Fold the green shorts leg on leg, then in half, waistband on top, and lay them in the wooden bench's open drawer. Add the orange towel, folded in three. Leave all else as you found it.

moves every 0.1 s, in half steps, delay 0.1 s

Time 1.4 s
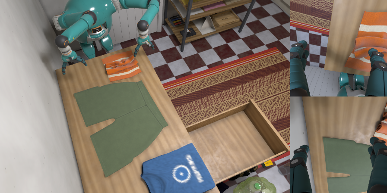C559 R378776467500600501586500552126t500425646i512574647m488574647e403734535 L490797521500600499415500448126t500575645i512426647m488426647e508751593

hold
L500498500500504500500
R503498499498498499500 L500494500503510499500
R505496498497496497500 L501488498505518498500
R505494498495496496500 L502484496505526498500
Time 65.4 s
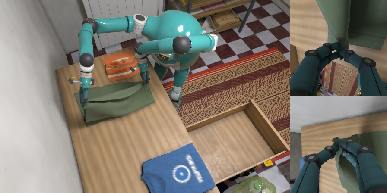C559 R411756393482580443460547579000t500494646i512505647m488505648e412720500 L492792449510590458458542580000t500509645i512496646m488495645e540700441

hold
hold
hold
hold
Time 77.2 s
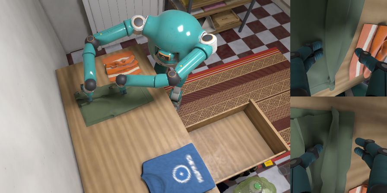C559 R391816441462589527459458581069t500456646i512543646m488542647e408752499 L448815456483590539464457583070t500544645i512457646m488457647e532754429

R491500516 L490500517
R491500516 L490500517
R490500517 L492498518
R490500517 L492498518
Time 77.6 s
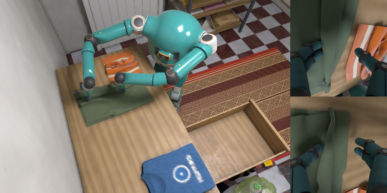C559 R389816444462589527459458581069t500456646i512543646m488542647e406752502 L446815460483590539464457583070t500544645i512457646m488457647e530754431

R491500516 L492500518
R491500516 L490500517
R491500516 L490500517
R491500516 L492500516
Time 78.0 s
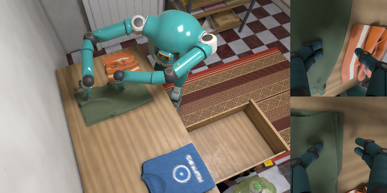C559 R387816448462589527459458581069t500456646i512543646m488542647e405751506 L444815464483590539464457583070t500544645i512457646m488457647e528754434

R491500516 L492500516
R492500512 L493500515
R494500508 L495500511
hold
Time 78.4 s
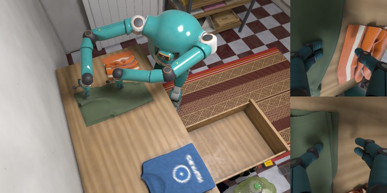C559 R385816451463589527459458581069t500456646i512543646m488542647e404750509 L443815467483590539464457583070t500544645i512457646m488457647e526754436

hold
hold
R500496500 L507490499
R498494499 L517480501
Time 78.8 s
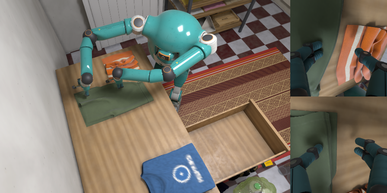C559 R385816452463589527459458581069t500456646i512543646m488542647e404750509 L442814468483590539464457583070t500544645i512457646m488457647e526753436

R498490495502498501500 L533472500
R495490491 L547470499
R494494489 L554478498500498500500
R493498490 L557488500
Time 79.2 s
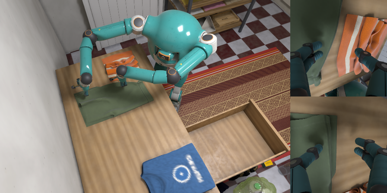C559 R384814450462588527458457580069t500456646i512543646m488542647e404749508 L450808468483590539464457583070t500544645i512457646m488457647e532750429

R492500488 L560496499501498498500e546484462
R491500485 L561498497501498498500
R492500483 L559498496501498498500
R492502483 L560502499501498498500
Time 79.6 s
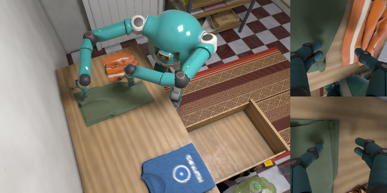C559 R382814448462588528458457580069t500456646i512543646m488542647e405750506 L464807467482591538462458582070t500544645i512457646m488457647e543746420

R490500482 L560500499500496500500
R491502487 L559502501
R495506491 L551514504501498498500
R497510497 L541526506501498498500
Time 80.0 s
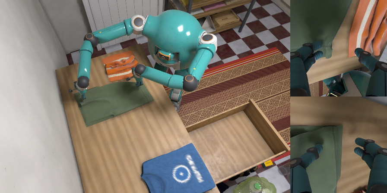C559 R381814444462588527458457580069t500456646i512543646m488542647e406751502 L477808467481591538460458581070t500544645i512457646m488457647e553744414

R498512499 L524530505
R499510502 L512528503
R499506502 L504518502
R500502500
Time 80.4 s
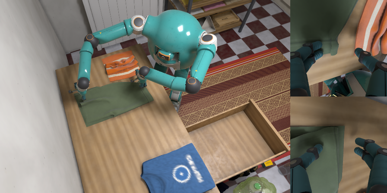C559 R380816444462588528458457580069t500456646i512543646m488542647e407752501 L482814468481591538459458581070t500544645i512457646m488457647e558747412

hold
hold
R499500502 L498500504
R496500505 L495500506
R494500508 L492500512
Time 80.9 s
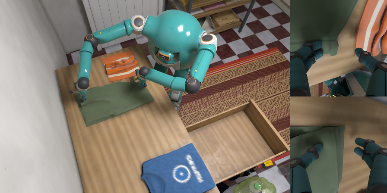C559 R380816444462588527458457580069t500456646i512543646m488542647e407752502 L481814469481591538459458581070t500544645i512457646m488457647e557748412

R493500510 L491500516
R492500512 L492500516
R492500512 L492500516
R493500510 L492500518
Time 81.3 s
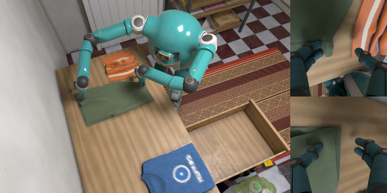C559 R379816447462588527458457580069t500456646i512543646m488542647e406751504 L479814472481591538459458581070t500544645i512457646m488457647e555748413

R491500509 L491500516
R491502511 L491500516
R492502512 L490500517
R492500512 L490502517
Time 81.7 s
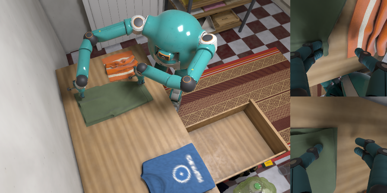C559 R377816449462588527458457580069t500456646i512543646m488542647e405751506 L477814476482591538460458581070t500544645i512457646m488457647e551748415

R493500510 L492502516
R494500508 L494500513
R495500506 L494500508
hold
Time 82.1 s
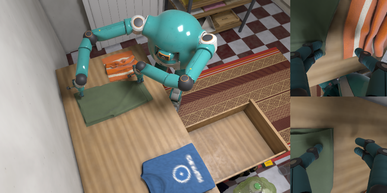C559 R375816451462588527458457580070t500456646i512543646m488542647e404751508 L476815479482591538459458581070t500544645i512457646m488457647e549748416

L499500502
hold
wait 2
R500482500t500504500i500496500m500496500 L500480500t500495500i500504500m500504500e500482500
R500462500500502500500t500505500i500495500m500495500 L500462500500498500500t500494500i500505500m500505500e503470497
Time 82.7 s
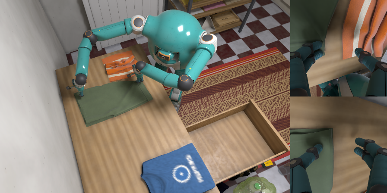C559 R375816451462588528458457580070t500456646i512543646m488542647e404750508 L476814479482591538459458581070t500544645i512457646m488457647e548748416

R502454501498504499500t500505500i500495500m500495500 L502456501501492498500i500505500m500505500e505468498
R506458501497508497500t500501500i500499500m500499500 L503460497502484496500t500499500i500501500m500501500
R516466499494512495500t500508499i500494500m500494500 L507466494501474494500t500493500i500506500m500505500
R528480502494516495500t500502500i500498500m500498500 L511480490502468492500t500498500i500503500m500503500
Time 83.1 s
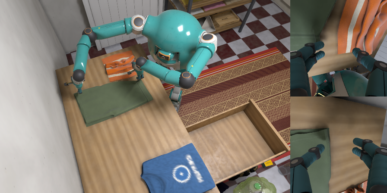C559 R376806451465589527461460583061t500461646i512538646m488538647e404747509 L476805479479591537452458577060t500539645i512462646m488461647e549741416

R540480503494516495500t500508499i500494500m500494499 L516482485502468490500t500493499i500506499m500506499
R550480501492516494500t500499500i500501500m500501500 L521482483502468490500t500502500i500499500m500501500
R558478503492516494500t500498500i500501500m500501500 L525480479502466492500i500499500m500499500
R566478504494516495500 L526480477502466492500
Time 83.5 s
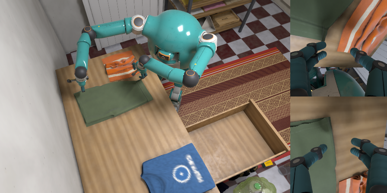C559 R386802451471592526470466589052t500466645i512535646m488534646e403745511 L480801475477592532431461561052t500535645i512465646m488466646e553735414

R573480503494516495500 L527480475502468492500
R576480502493516492500 L530482472502468492500
R578482503493516492500e501486498 L531482470502468492500
R580482504492516494500e502472501 L530484472502468490500
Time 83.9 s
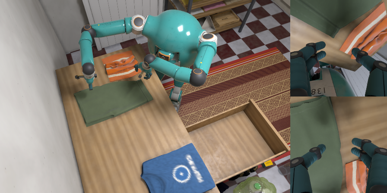C559 R403797452478595523480472594056t500463645i512536646m488535646e403743512 L486796469474593527416465541056t500537645i512464646m488464646e561729412

R580484504494516495500 L530486472502466490500
R578486503494516493500 L530488472502466492500
R575494504493516492500 L530494474502468492500e530472501
R569496503493516492500 L527494475502468490500e529476500
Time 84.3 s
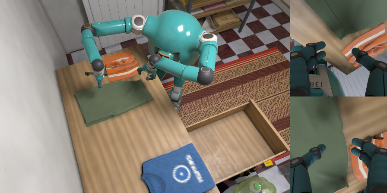C559 R420794453484597520491478597056t500463645i512536646m488535646e404740512 L493793463474594522406470517056t500537645i512464646m488464646e570724411

R560498503494516493500 L523496478502468490500
R555498501494514495500 L520500481500468491500
R550498501494512495500 L519500482500468491500
R549500503494512493500 L519500482502466492500
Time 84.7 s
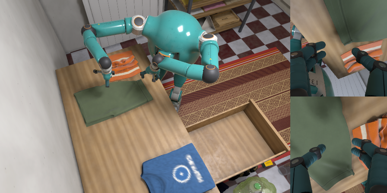C559 R434794453490598516501484599056t500463645i512536646m488535646e404740510 L498793458475595517403476493056t500537645i512464646m488464646e575720411

R549502503494514493500e503496493 L519500482502466492500
R550502501495514496500 L519500482502468492500
R550500501494512495500 L519500482502468492500
R549502503494512495500 L519502482502466490500
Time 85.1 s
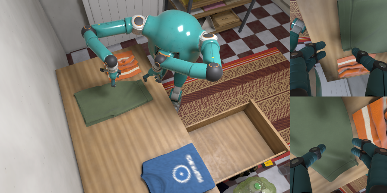C559 R445794454495599513510488599056t500463645i512536646m488535646e405740508 L502793454477597512407482468056t500537645i512464646m488464646e579717411

R549500503494514495500 L518502484502468490500
R549500503494514495500 L519502482502468492500
R550502501494512495500 L519502482502466492500
R549502503495512496500 L519504482502466492500e508486506
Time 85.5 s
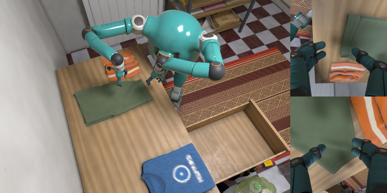C559 R456794455500600508520493598056t500463645i512536646m488535646e405741505 L507793450481598508418488445056t500537645i512464646m488464646e582715412

R549504503495512496500 L519504482502468492500
R549504503494514495500 L517504482502468492500
R552504502494514495500 L517506482502468490500
R549504503494512495500 L519506482502468490500
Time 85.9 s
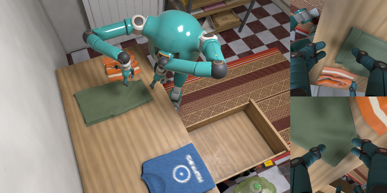C559 R467795455504600503530496595056t500463645i512536646m488535646e407742501 L511794446485599506434494425056t500537645i512464646m488464646e584713412

R549506503494512495500 L519506482500466491500
R549506503494512495500 L518506484500468491500
R540504503495510496500 L515506487501474494500
R528502502497508497500e508496486 L509506489502482496500
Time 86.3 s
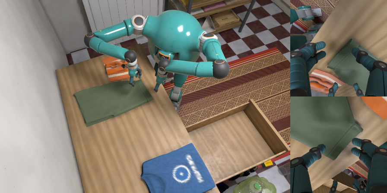C559 R478796456507600498538500592056t500463645i512536646m488535646e410744495 L515796442490599503454499411056t500537645i512464646m488464646e586712412

R513502500 L505504494501490498500
hold
hold
hold
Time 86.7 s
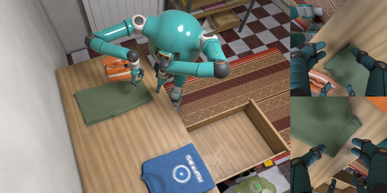C559 R481796456508600497541500591056t500463645i512536646m488535646e411744493 L516796441491600503460500408056t500537645i512464646m488464646e587712412

hold
B500503495
B501507487
B502512479
R503500499 B503517471
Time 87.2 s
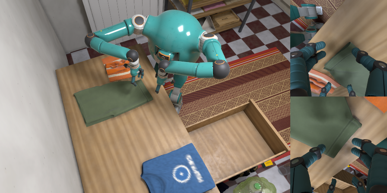C559 R480796456508600496543500591056t500463645i512536646m488535646e411744495 L516796441491600503458500409056t500537645i512464646m488464646e586712411

B504522462
B505526455
B505529450
B506532445
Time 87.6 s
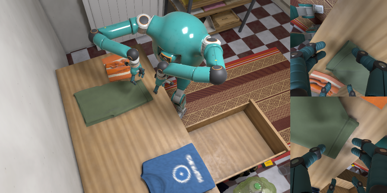C559 R481796458508600495552500585056t500463645i512536646m488535646e416744505 L514796439492600504448500415056t500537645i512464646m488464646e580712402

B506534442
B507535439
B507535438
B507535438
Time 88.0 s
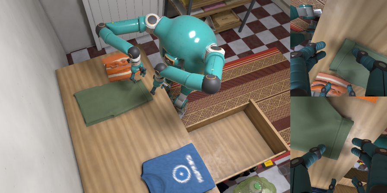C559 R482796461507600494567500575056t500463645i512536646m488535646e427744519 L511796436493600506434500425056t500537645i512464646m488464646e569712388

B507534440
B506533443
B506530447
B505527452
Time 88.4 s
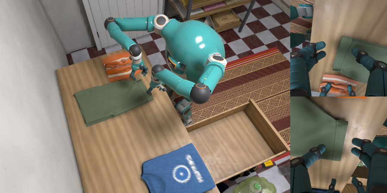C559 R483796464505600493579500561056t500463645i512536646m488535646e439744531 L507796435494600507421500439056t500537645i512464646m488464646e556712376

B504524458
B503520465
B503516473
B502511481
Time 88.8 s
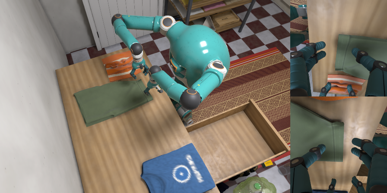C559 R485796467504600492587500550056t500463645i512536646m488535646e450744538 L504796434495600508414500450056t500537645i512464646m488464646e545712370

B501505490
hold
hold
hold
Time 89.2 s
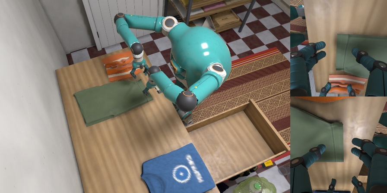C559 R485796467504600492588500547056t500463645i512536646m488535646e453744540 L503796434495600508412500453056t500537645i512464646m488464646e541712368

hold
R501512498t500503500i500497500m500498500 L498512499t500497500i500503500m500503500
R500524500499500502500t500506500i500496500m500496500 L497524503497500501500t500494500i500504500m500505500
R500538500500502504500t500502500i500497500m500498500 L493536506497502503500t500497500i500502500m500503500
